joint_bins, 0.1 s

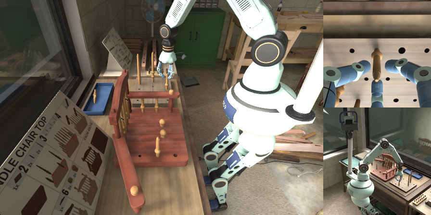R joints 34 32 113 7 30 -99, 368 -258 133, 0 0 -100, 50 87 0, 26, tips 0 -20 147, 19 11 147, -19 11 147. Torso joints 301. Base. Camera 439 707 633, -3 -79 -61, -100 3 1

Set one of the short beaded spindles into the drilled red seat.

128 129 128 128 127 128 30 128 129 128 127 128 128 129 127 128 128 128 128 128
